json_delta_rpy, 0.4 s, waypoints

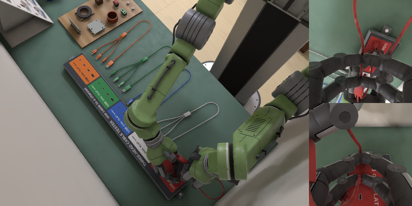R 623 32 62, 17 73 -66, 98 -22 1, 0, tips 19 -3 146, 18 5 148, -18 7 145, -18 -9 145. L 585 57 134, 3 -17 -98, 99 12 1, 0, tips 19 8 131, 18 -4 131, -18 -6 132, -18 7 132. Base. Camera 782 -5 980, -32 -17 -93, -61 79 6

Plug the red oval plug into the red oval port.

{"right": {"position": {"x": -2.6, "y": 2.8, "z": -13.2}, "rotation": {"roll": -0.3, "pitch": 0.4, "yaw": 0.1}, "thumb": {"thumb_x": -0.2, "thumb_y": 34.2, "thumb_z": -26.4}, "index": {"index_x": 0.0, "index_y": -48.9, "index_z": -44.6}, "middle": {"middle_x": 0.0, "middle_y": -44.0, "middle_z": -37.2}, "ring": {"ring_x": 0.0, "ring_y": 45.3, "ring_z": -37.5}}, "left": {"position": {"x": 1.0, "y": -0.1, "z": -0.6}, "rotation": {"roll": -0.1, "pitch": 0.1, "yaw": -0.1}, "thumb": {"thumb_x": 0.0, "thumb_y": -12.0, "thumb_z": -8.1}, "index": {"index_x": 0.0, "index_y": 17.0, "index_z": -12.0}, "middle": {"middle_x": 0.0, "middle_y": 18.0, "middle_z": -13.0}, "ring": {"ring_x": 0.0, "ring_y": -17.0, "ring_z": -12.0}}, "base": {"forward": 0.1, "left": 0.1, "turn_left": 0.0}}
